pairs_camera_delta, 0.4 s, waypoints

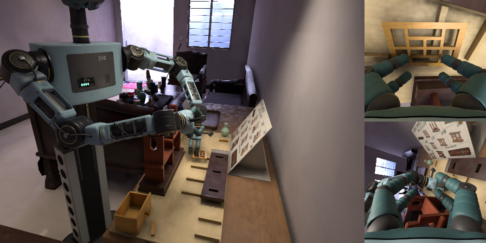R 58 3 867, 51 0 86, 14 99 -9, 35, tips 19 -26 131, 19 25 131, -19 25 131, -19 -25 131. L 58 163 1160, -10 97 21, -7 20 -98, 50, tips 18 33 116, 19 -33 116, -19 -33 116, -19 33 116. Base. Camera 628, 3 -92 -39

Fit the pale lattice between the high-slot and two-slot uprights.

R: position x=+0 y=+0 z=+0 grip=-1 index index_x=+0 index_y=+0 index_z=+0 middle middle_x=+0 middle_y=+0 middle_z=+0 ring ring_x=+0 ring_y=+0 ring_z=+0 | L: position x=-2 y=+5 z=+1 rotation rx=+0.0 ry=+0.0 rz=-0.1 grip=-1 thumb thumb_x=+0 thumb_y=-1 thumb_z=+1 index index_x=+0 index_y=+1 index_z=+0 middle middle_x=+0 middle_y=-1 middle_z=+1 ring ring_x=+0 ring_y=+0 ring_z=+0 | base forward=+0 left=+0 turn_left=+0.0
